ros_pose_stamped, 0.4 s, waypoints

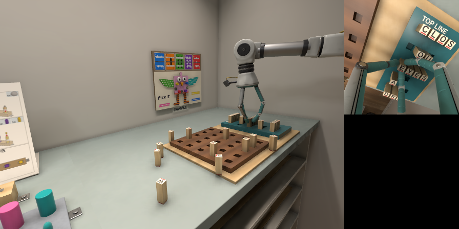R 571 -349 57, -9 -5 -99, 3 -100 5, 15, tips 0 -13 199, 12 7 199, -13 7 199. Base. Camera 183 303 258, 81 -53 -23, -56 -83 -5
pose: {position: {x: 0.5712, y: -0.3493, z: 0.0574}, orientation: {x: 0.999, y: 0.016, z: -0.043, w: 0.025}}
gripper: {position: 0.0151}
thumb: {thumb_x: 0.0000, thumb_y: -0.0128, thumb_z: 0.1987}
index: {index_x: 0.0122, index_y: 0.0067, index_z: 0.1991}
middle: {middle_x: -0.0132, middle_y: 0.0074, middle_z: 0.1992}
base: {forward: 0.0000, left: 0.0000, turn_left: 0.000}

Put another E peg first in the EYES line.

pose: {position: {x: 0.5721, y: -0.3490, z: 0.0559}, orientation: {x: 0.999, y: 0.016, z: -0.045, w: 0.023}}
gripper: {position: 0.0184}
thumb: {thumb_x: 0.0000, thumb_y: -0.0149, thumb_z: 0.1987}
index: {index_x: 0.0148, index_y: 0.0080, index_z: 0.1992}
middle: {middle_x: -0.0145, middle_y: 0.0084, middle_z: 0.1992}
base: {forward: 0.0000, left: 0.0001, turn_left: 0.000}
